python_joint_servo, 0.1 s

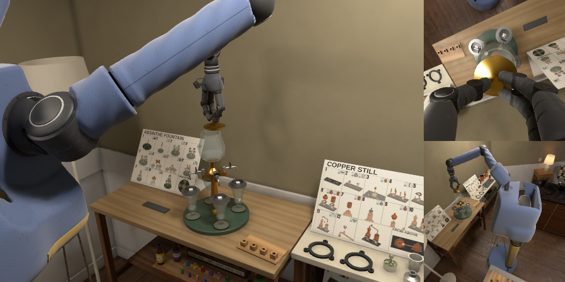R joints 129 43 -127 102 -76 25 91, 768 -344 472, 0 0 -100, 62 79 0, 11, tips 0 -17 176, 15 16 177, -15 18 178. Torso joints 904. Base. Camera -540 -864 891, 87 36 -35, 36 -93 -6
arm.servo_j([2.247, 0.753, -2.211, 1.778, -1.335, 0.433, 1.585])
arm.gripper.move(0.011)
arm.move_thumb(0.000, -0.017, 0.176)
arm.move_index(0.015, 0.016, 0.177)
arm.move_middle(-0.015, 0.018, 0.178)
torso.move(0.904)
base.move(0.000, 0.000, 0.000)

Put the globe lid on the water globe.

arm.servo_j([2.242, 0.757, -2.199, 1.818, -1.327, 0.409, 1.627])
arm.gripper.move(0.000)
arm.move_thumb(0.000, -0.009, 0.173)
arm.move_index(0.015, 0.010, 0.175)
arm.move_middle(-0.015, 0.011, 0.176)
base.move(0.000, 0.000, -0.001)
